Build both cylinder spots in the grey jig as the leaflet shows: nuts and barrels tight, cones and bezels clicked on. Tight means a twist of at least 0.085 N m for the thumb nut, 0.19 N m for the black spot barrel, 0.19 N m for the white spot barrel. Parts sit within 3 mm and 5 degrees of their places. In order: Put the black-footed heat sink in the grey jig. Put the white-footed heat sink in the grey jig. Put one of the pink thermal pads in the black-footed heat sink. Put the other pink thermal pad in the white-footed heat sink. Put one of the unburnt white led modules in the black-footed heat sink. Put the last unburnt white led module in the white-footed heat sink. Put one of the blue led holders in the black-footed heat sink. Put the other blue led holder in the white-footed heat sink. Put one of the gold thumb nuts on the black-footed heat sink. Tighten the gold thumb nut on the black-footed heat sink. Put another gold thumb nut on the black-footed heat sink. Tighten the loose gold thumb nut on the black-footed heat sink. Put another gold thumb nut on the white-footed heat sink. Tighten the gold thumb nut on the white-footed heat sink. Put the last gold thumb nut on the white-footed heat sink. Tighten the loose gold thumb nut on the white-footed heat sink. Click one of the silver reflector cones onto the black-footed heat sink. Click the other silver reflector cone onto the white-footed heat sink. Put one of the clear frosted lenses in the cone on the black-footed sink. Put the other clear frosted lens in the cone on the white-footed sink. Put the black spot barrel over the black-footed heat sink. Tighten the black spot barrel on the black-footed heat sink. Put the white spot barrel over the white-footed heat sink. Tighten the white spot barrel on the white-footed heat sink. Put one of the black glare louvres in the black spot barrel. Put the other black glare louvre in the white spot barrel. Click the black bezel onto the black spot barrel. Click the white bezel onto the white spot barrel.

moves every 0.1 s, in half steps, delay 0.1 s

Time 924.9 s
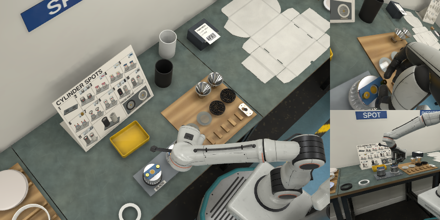C563 R536870390501600499527500596007t525546655i525588657m509562605r486557594l469555585e630779352

R503496504499414502500
R501496503498408504500
R502496501498416504500
R502496501500428504500
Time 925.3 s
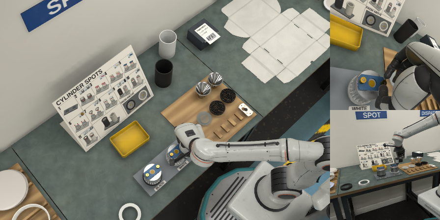C563 R536869391502600499464502593007t525546655i525588657m509562605r486557594l469555585e648778351

R501496503500436504500
R501496503498442504500
R501498503498452504500
R501498503500458504500
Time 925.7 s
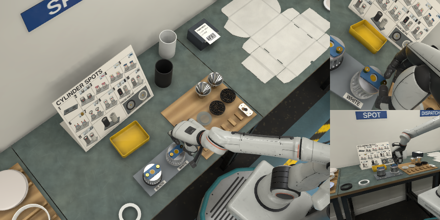C563 R536869391502600499425502566007t525546655i525588657m509562605r486557594l469555585e659779347

R501498503500458504500
R499498502499458502500
R499498502499460502500
R499498502497460501500
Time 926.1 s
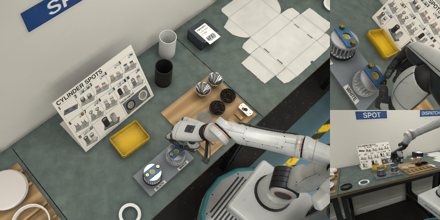C563 R535869391501600500408501538007t525546655i525588657m509562605r486557594l469555585e660780344

R499498502497460501500
R499498502497458501500
R500498500497456501500
R498498499497452501500
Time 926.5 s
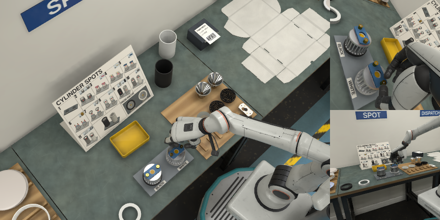C563 R535869391501600500400501507007t525546655i525588657m509562605r486557594l469555585e656779344

R498498499497450501500
R497498501497446501500
R497500501497438501500
R498500499496430498500
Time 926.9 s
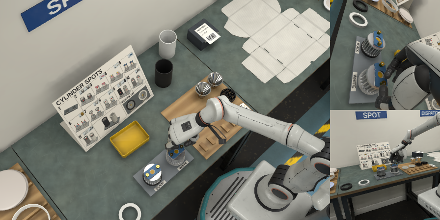C563 R534869391500600501406500467007t525546655i525588657m509562605r486557594l469555585e647778348

R498500499496422498500
R498500499496412498500
R500500500497410496500
R499500497497412496500
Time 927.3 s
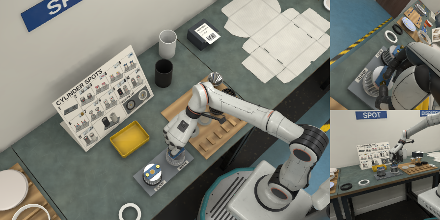C563 R534869391499600501443500418007t525546655i525588657m509562605r486557594l469555585e632779359

R499504497496430498500
R501508498496458498500t500502500i500498500
R503506499499480497500t500505500i501494500
R503502499499494497500
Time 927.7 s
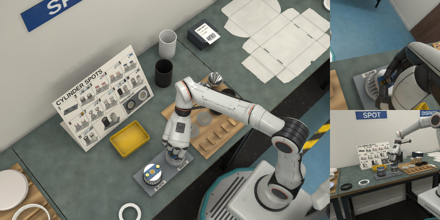C563 R534870390498600500483500401005t525548655i525587657m509562605r486557594l469555585e619782367

Rt500504500i501494500
Rt500498499i500494499
Rt500502497i500495497r500500499l501501499
Rt501509495i502491494m500500496r500500496l501501496
